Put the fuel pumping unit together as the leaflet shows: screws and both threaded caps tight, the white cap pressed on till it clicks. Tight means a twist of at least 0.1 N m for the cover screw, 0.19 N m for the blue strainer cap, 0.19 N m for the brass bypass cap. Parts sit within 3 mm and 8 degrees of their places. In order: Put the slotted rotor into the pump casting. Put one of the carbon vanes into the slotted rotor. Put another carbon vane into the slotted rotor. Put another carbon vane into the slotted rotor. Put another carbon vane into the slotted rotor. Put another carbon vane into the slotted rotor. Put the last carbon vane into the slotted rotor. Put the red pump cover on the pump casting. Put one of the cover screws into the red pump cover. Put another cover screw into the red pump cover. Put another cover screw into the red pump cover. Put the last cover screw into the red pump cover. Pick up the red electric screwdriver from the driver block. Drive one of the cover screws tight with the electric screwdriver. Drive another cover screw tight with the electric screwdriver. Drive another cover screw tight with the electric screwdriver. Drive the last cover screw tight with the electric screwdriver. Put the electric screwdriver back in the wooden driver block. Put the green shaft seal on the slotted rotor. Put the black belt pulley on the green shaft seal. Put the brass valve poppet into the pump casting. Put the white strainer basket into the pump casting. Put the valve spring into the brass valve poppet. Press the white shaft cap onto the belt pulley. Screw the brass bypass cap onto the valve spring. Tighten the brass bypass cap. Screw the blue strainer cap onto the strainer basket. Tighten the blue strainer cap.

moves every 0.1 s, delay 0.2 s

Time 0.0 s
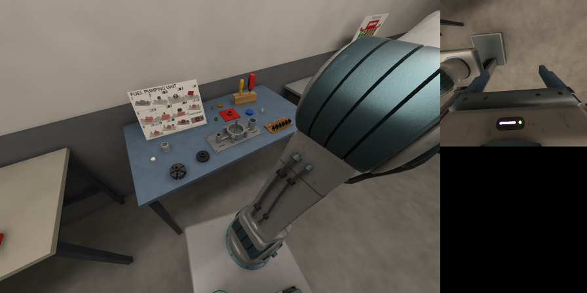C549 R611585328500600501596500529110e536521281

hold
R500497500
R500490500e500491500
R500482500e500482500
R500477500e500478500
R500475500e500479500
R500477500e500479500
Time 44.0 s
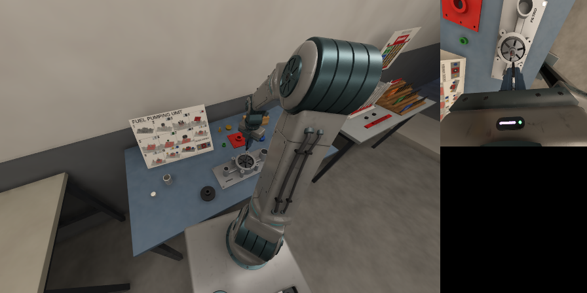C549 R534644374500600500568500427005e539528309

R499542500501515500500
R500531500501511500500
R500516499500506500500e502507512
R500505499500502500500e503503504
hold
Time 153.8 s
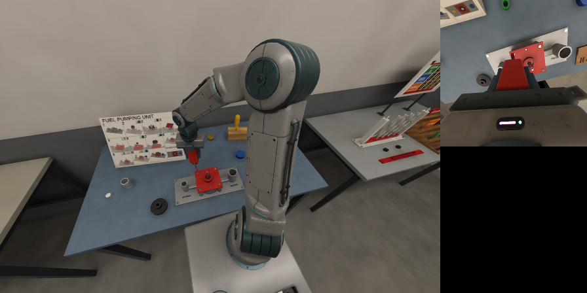C549 R470640357499600499600501503042e525528312

R500502500500501500500
R500499500500500500500
R500497499
R501493500
R507484502
R515474504
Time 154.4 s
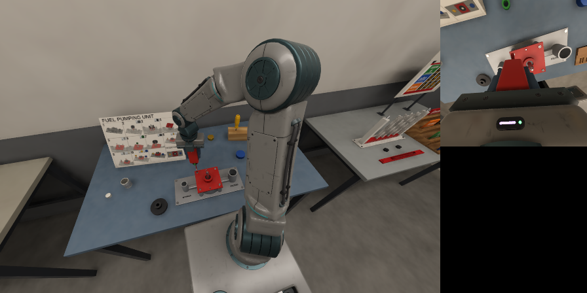C549 R471640356499600499600501503042e526528311

R531477503
R544487501500501499500
R549496491
R546501479500501500500
R536505467
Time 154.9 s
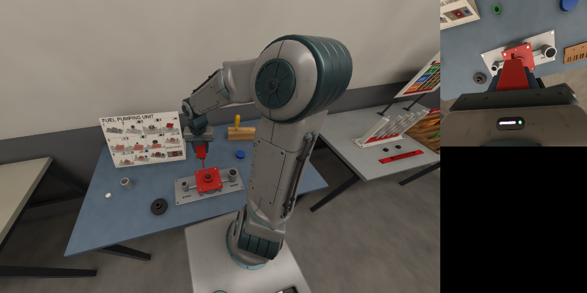C549 R486631358499600499600501502042e528523294

R526508461
R516510465499501499500
R508510474e486501477
R503509487
R501509496500500500500
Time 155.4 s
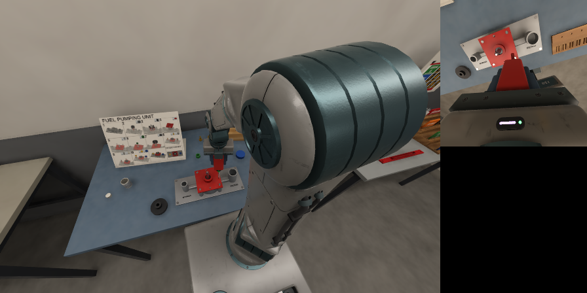C549 R501635341499600499600501501042e519521274

R500509499
R500508501
R500507499
hold
hold
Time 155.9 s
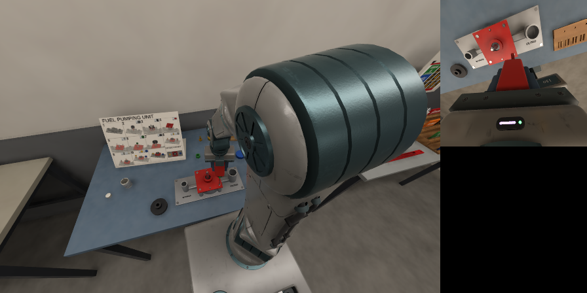C548 R501638339499600499600501501042e519521276

hold
hold
hold
hold
hold
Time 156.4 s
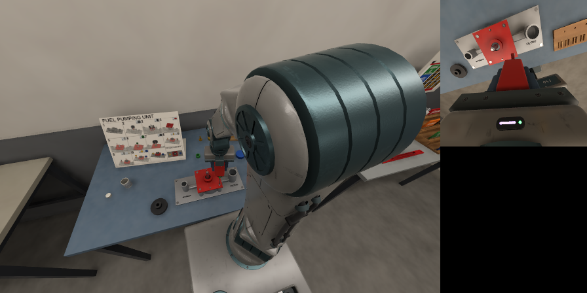C549 R501638339499600500600501501042e519521276

R500507500
hold
hold
hold
hold
